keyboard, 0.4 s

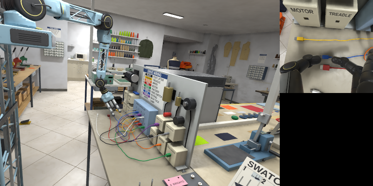R -181 505 1337, 44 88 17, 42 -3 -91, 28, tips 0 -27 158, 30 125 157, 0 25 160, -30 125 157. Base. Camera 565, 3 24 97, 99 -11 0

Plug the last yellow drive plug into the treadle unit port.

> d1 f15 w1 x1
